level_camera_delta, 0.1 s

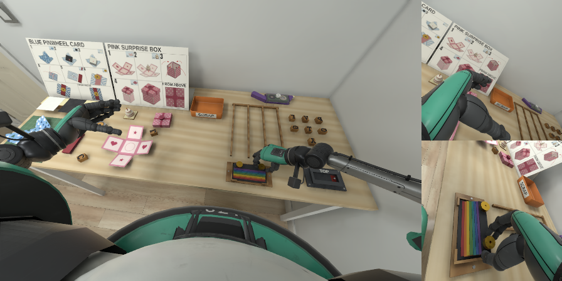R 210 570 247, 1 100 0, -79 1 61, 29, tips 16 25 124, 24 69 126, 6 70 126, -10 41 60, -21 40 54. L -280 333 303, 88 34 33, 33 4 -94, 96, tips 15 12 123, 21 -106 124, 4 -106 125, -13 -107 122, -28 -104 102. Base. Camera 618, 0 84 55, 100 0 0

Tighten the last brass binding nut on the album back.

R500499500500459500501t499500500i500500500m500500499r500500503l501499502 L500500500 B500500500
